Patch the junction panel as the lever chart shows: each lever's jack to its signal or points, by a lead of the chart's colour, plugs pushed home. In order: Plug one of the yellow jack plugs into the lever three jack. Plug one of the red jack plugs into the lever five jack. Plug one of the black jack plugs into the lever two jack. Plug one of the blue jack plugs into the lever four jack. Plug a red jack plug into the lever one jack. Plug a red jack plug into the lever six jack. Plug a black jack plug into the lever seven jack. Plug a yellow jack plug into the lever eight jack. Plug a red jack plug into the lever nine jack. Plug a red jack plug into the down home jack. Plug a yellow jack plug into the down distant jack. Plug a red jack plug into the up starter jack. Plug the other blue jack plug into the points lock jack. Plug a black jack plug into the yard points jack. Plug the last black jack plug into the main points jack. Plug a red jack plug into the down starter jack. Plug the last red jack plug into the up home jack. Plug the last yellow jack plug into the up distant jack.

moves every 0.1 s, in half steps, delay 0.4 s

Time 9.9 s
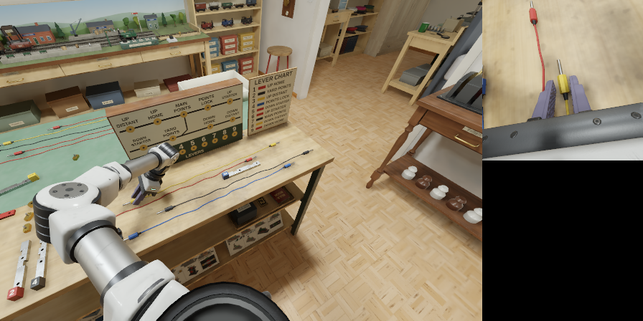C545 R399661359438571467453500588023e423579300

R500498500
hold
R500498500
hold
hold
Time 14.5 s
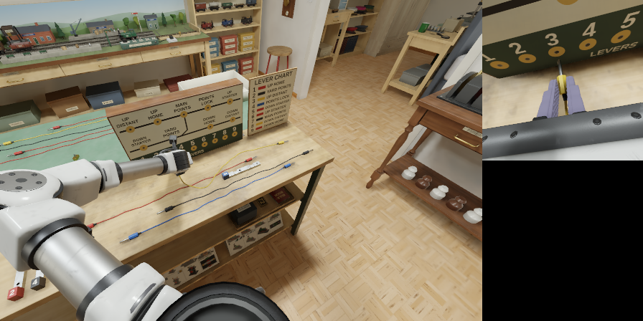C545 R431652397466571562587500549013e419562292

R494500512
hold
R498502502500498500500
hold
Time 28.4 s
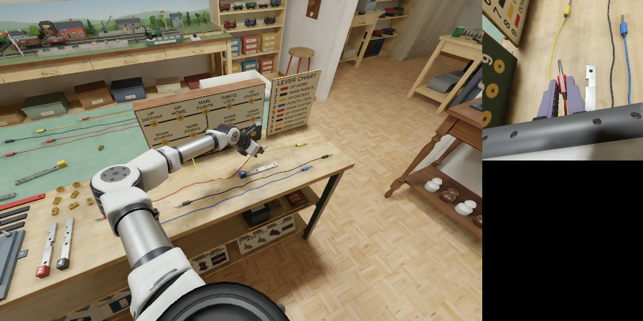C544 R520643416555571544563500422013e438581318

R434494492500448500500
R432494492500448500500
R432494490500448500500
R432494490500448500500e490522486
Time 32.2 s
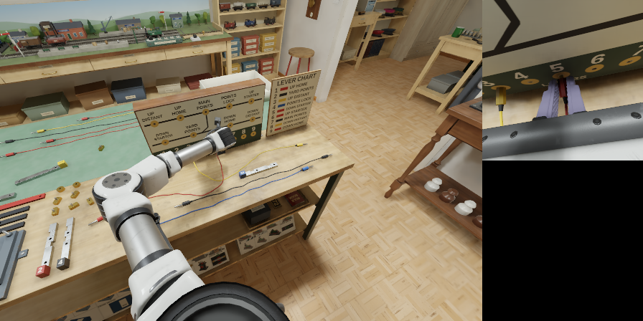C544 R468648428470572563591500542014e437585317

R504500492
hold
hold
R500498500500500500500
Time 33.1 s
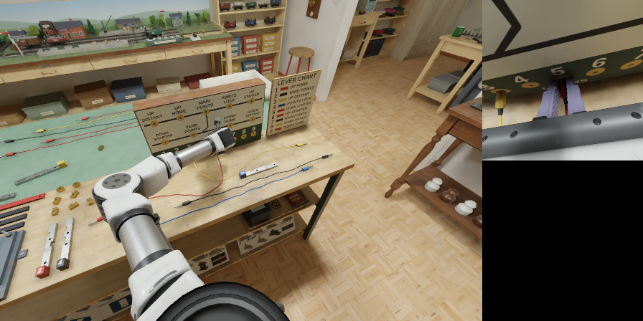C545 R466655425470570564591500542013e436593314

hold
hold
R500500500
R506490488
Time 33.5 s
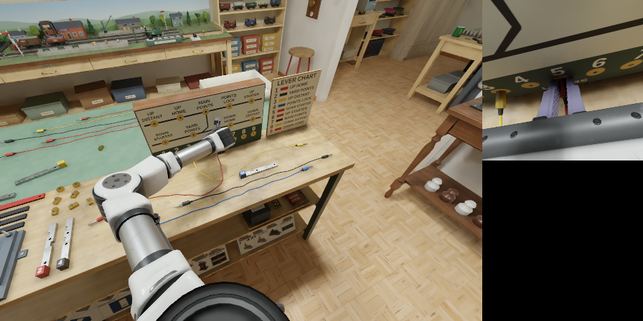C544 R467648428470571564591500542015e437586317

R514476472
R516454448500492500500
R516436426500484500500
R504448420500466500500
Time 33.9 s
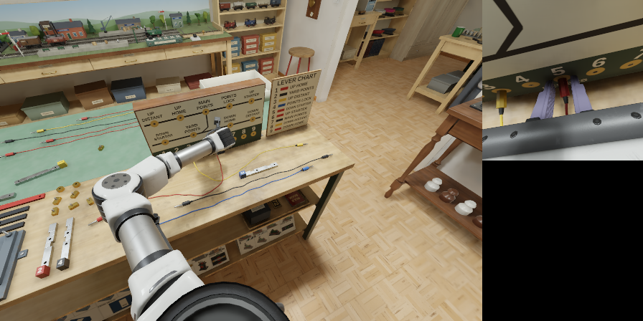C544 R467647428470571564591500542025e437586317

R488476422498450500500
R476498428498440500500
R472504430498436500518e518496518
R474504428498436500500e518466522
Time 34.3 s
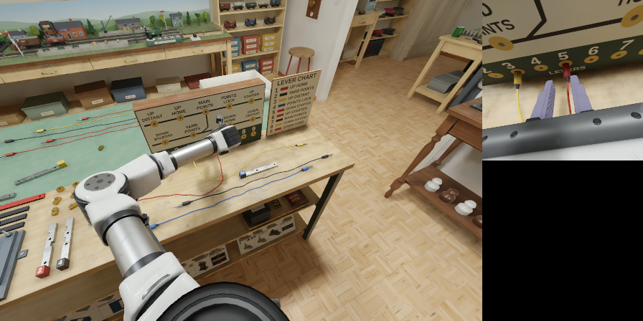C544 R471639418467571563588500547025e433582313

R474502428498436500500e522446524
R474504430498436500500e524442524
R474502430498436500500e524436520
R474506428498436500500e522444516
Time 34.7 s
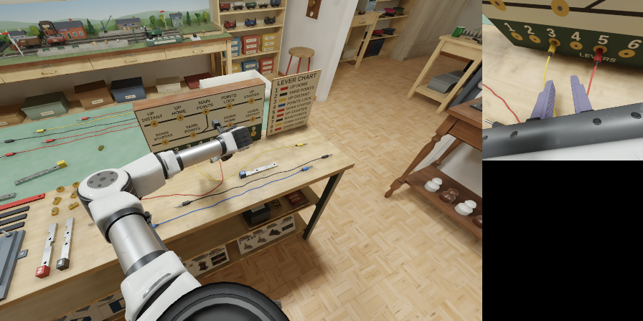C544 R467636402446571545563500577025e434581314

R472502430498436500500e518448510
R472516424498438500500e514454506
R470534418498440500500e508462500
R470554422498452500500e494490494
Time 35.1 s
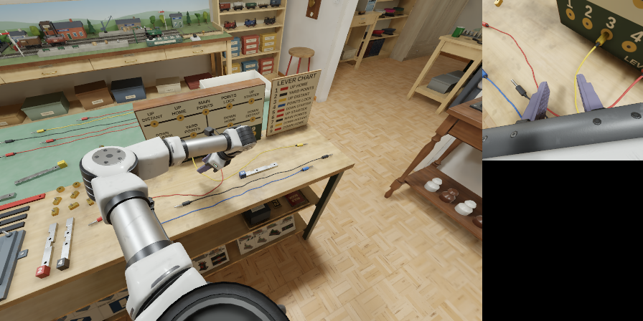C544 R461637385431571513517500598043e438570319

R474568432500468500500e482522490
R482564450500480498500
R490542468500488500500
R496520484
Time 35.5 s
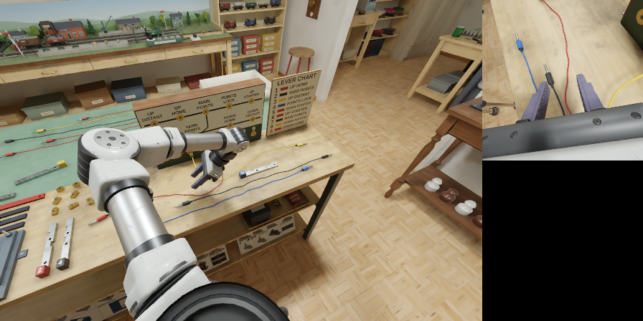C544 R455640371431571485479500598043e441560320

hold
R500502500
hold
hold
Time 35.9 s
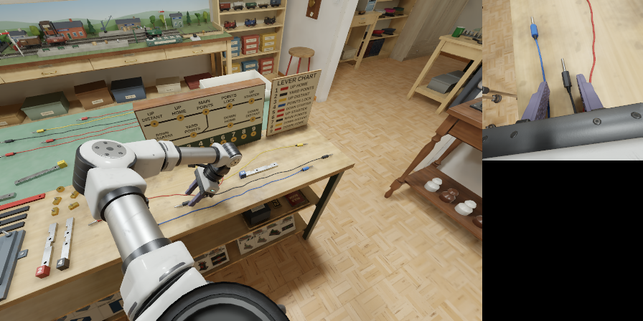C544 R451652359434571473462500593043e438565318

hold
R498500500500500498479
R494502502500498498500
R492504502
R492506502500498500500
R492508502500498500500
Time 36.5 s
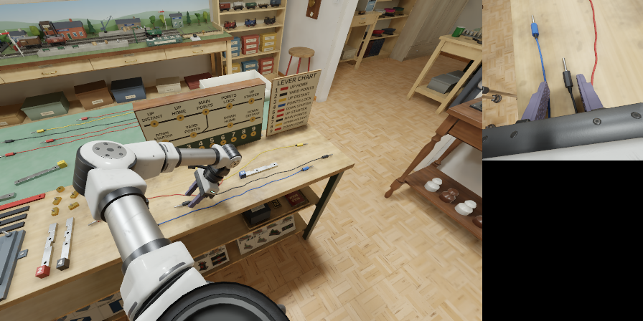C544 R451653359434571473462500593043e438565318

R492508502500496500500
R492506500
R492506500498498500500
R494506502
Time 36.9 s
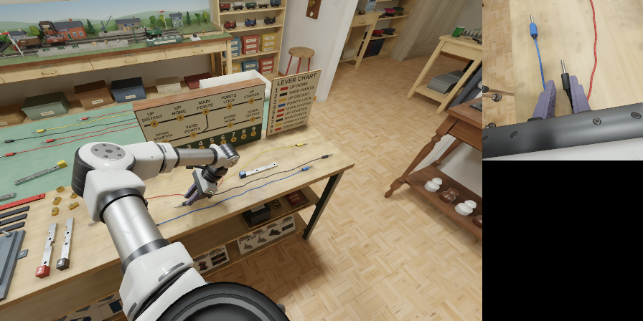C544 R449654359435571472461500592022e437566317

R498510502500498500500
R500512500
R500512500
R500510500
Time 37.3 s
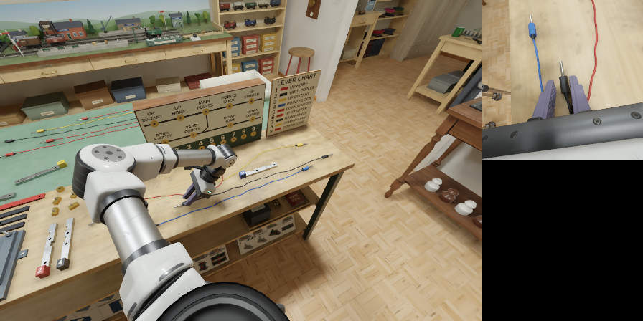C544 R448655360436571471459501591022e437567317

R500512500
R500512500
R500500500
R500498500
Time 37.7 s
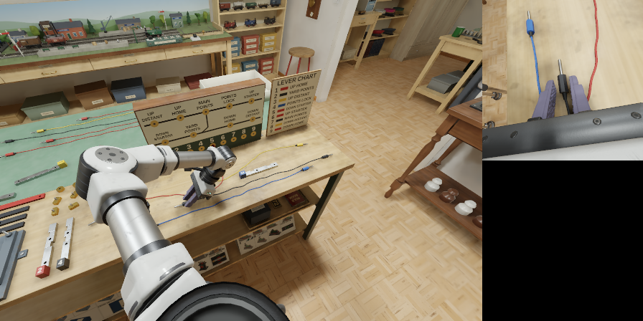C544 R448658360436571470458501591022e437568318

hold
hold
hold
hold
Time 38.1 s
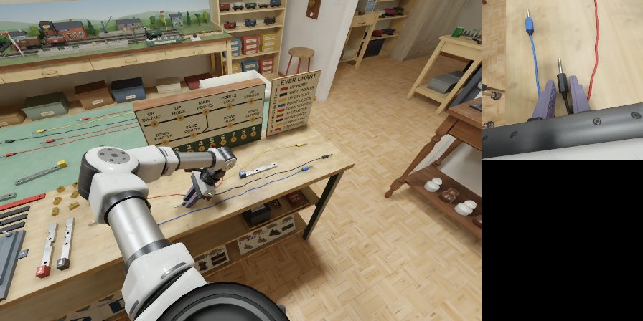C544 R448658360436571470458500591022e437569318

R500500500500500500477
R500496500
hold
hold
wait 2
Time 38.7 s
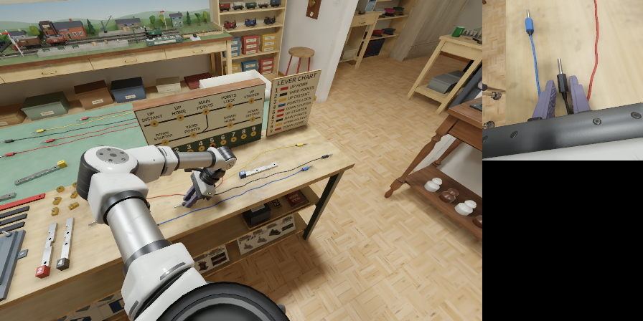C544 R448658360436571470458501591022e437569318

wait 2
R498484500
R498462502500502500500
R498434506500508500500
R498420512500516502500
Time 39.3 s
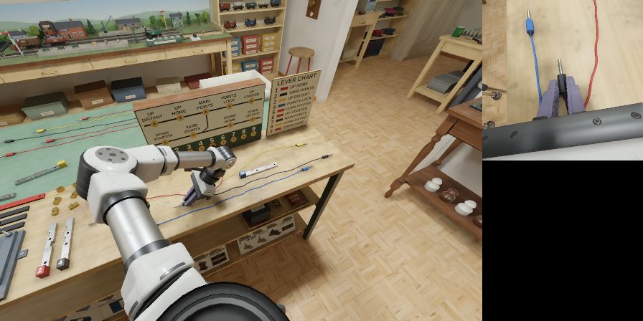C544 R448658360436571470458500591013e437568318

R496440526500530502500
R492472536500544500500
R492490542500550500500
R492494542502550500500
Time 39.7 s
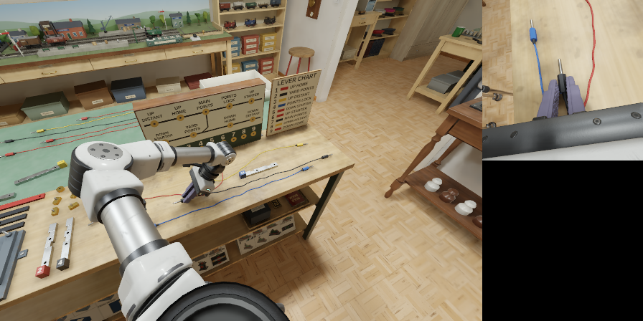C544 R447650360436571472461501592013e436563316

R492494540502552500500
R492494540500552500500
R492494542500550500500
R494496542502550500500e474494470
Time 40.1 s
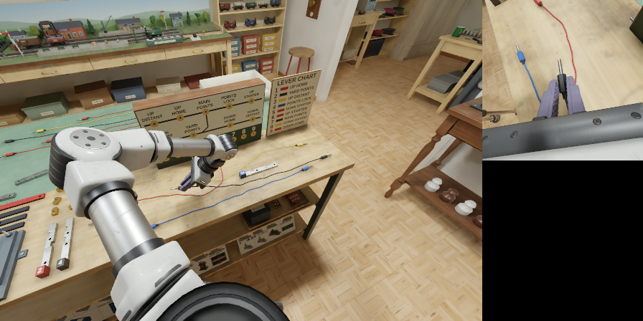C544 R446642367430571491488501599013e436555314

R492494540502552500500e462508460
R492494540502552500500
R492494540502550500500
R494496542500550500500
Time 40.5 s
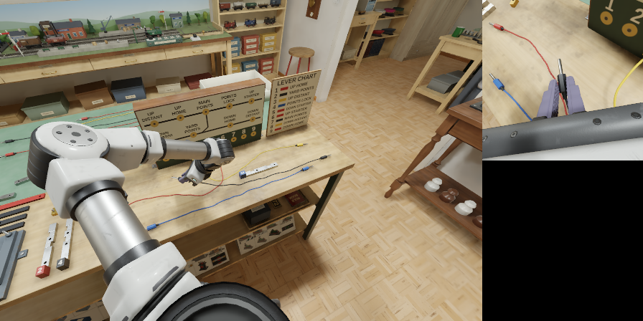C544 R444641375431571514520501598013e434550311

R492500544500552500500
R486508546502550500500e470512462
R480524550502546498500e468540468
R478540552500538498500
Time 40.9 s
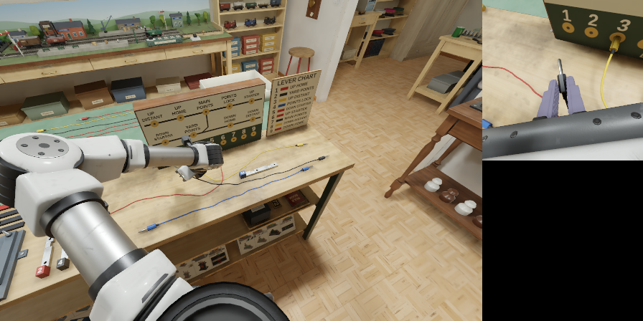C544 R443640384443571541558500581013e427549303

R482538542500526500500
R488526528502516500500
R494512514502508500500
hold
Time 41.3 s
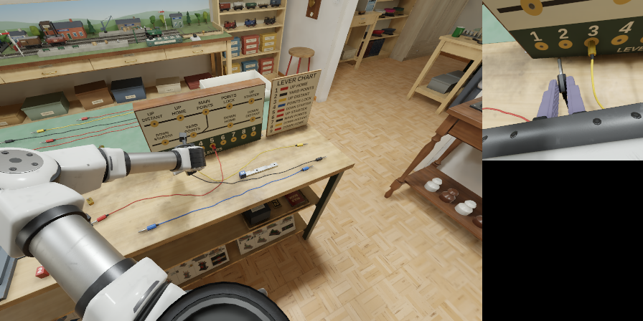C544 R441641393458571557581500559013e422552296

R500502500
hold
hold
hold
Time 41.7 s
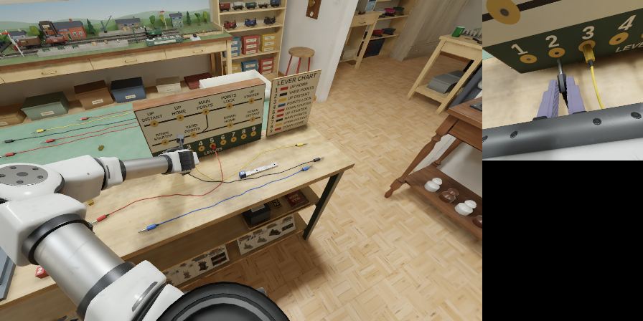C544 R437648400470571564590500543013e420557296

R494500506498500498500
R490502512
R490502514
R494502512
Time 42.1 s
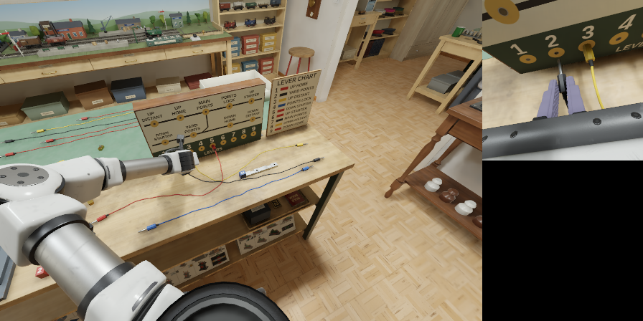C544 R437648400470571564590500543013e421558296

R494500512
R496500510
R496500508
R498500504
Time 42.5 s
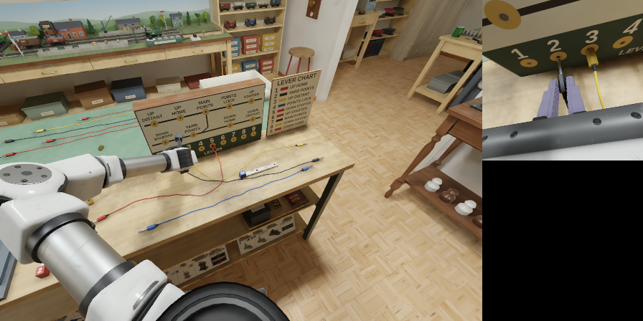C544 R435648403470571563590500543013e421558297

hold
hold
R496500508
R492500516
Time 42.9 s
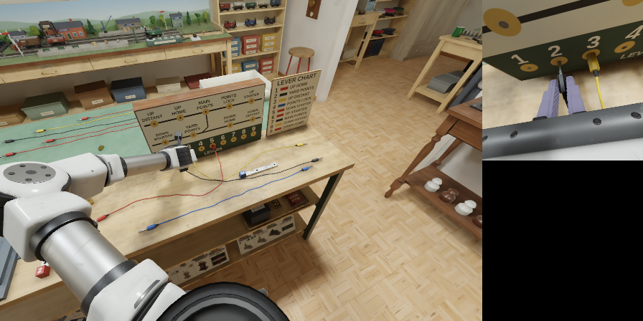C544 R435648405470571564590500543013e421558298

R490500520
R486500526
R484502530e512500518
R486502528e512500518
R484502532e508508514
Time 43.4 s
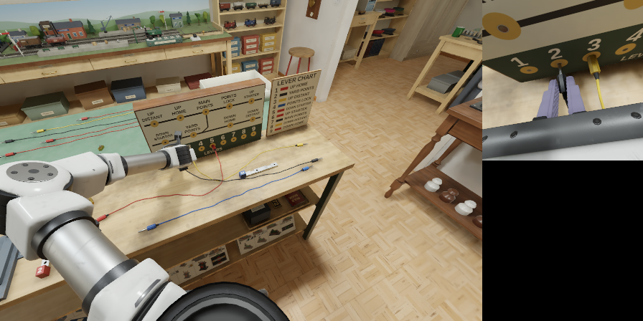C544 R434648406471572563590500543013e422559299

R484502528
hold
hold
R498500502
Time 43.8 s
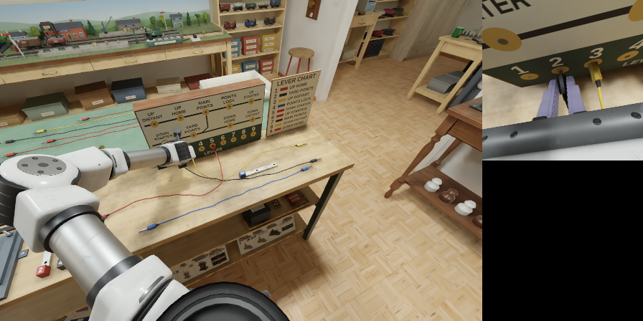C544 R433648409471573562590500543014e424558302

R502500494
R502500492
hold
R502500492
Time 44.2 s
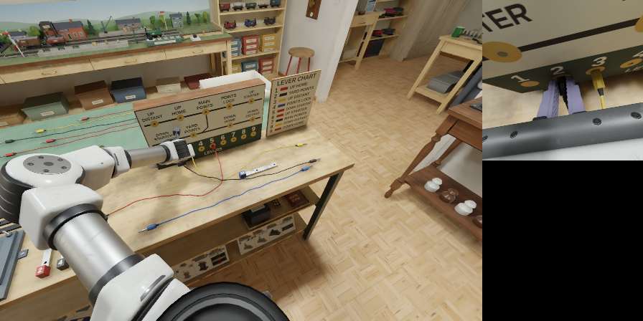C544 R432648411471572563591500543013e424558302

R502500492498498500500
hold
hold
R500498500500500500500
